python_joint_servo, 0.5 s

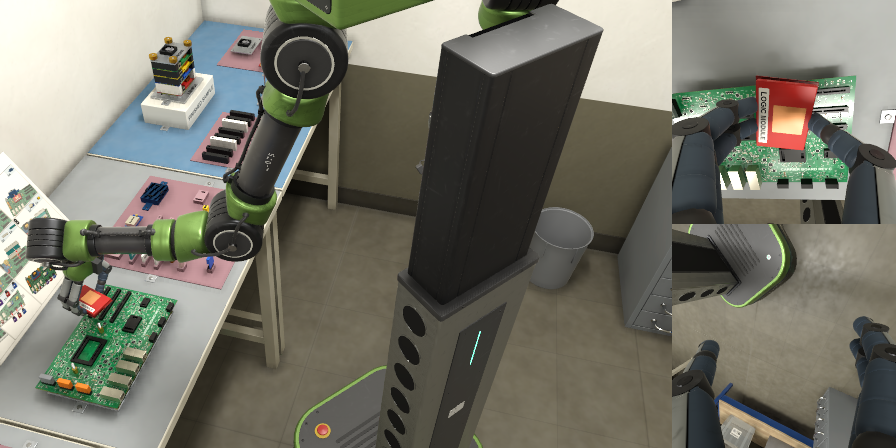R joints 35 19 32 -4 -109 -6, 293 -377 800, -26 18 -95, 83 -46 -31, 126, tips 0 -75 146, 12 74 147, -12 74 147. L joints 55 14 75 33 -100 64, 394 579 952, 5 14 -99, 48 -87 -10, 45, tips 0 31 144, 12 -32 146, -12 -32 146. Torso joints 835. Base. Camera -585 657 2000, 57 -43 -70, -58 -81 2
right.servo_j([0.614, 0.332, 0.559, -0.065, -1.904, -0.099])
right.gripper.move(0.126)
right.move_thumb(0.000, -0.075, 0.146)
right.move_index(0.012, 0.074, 0.147)
right.move_middle(-0.012, 0.074, 0.147)
left.servo_j([0.967, 0.249, 1.310, 0.580, -1.737, 1.110])
left.gripper.move(0.045)
left.move_thumb(0.000, 0.031, 0.144)
left.move_index(0.012, -0.032, 0.146)
left.move_middle(-0.012, -0.032, 0.146)
torso.move(0.835)
base.move(0.000, 0.000, 0.000)

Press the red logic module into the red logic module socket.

right.servo_j([0.613, 0.333, 0.556, -0.065, -1.903, -0.099])
left.servo_j([1.088, 0.126, 1.464, 0.591, -1.264, 1.981])
left.gripper.move(0.030)
left.move_thumb(0.000, -0.004, 0.129)
left.move_index(0.012, -0.002, 0.136)
left.move_middle(-0.012, -0.001, 0.136)
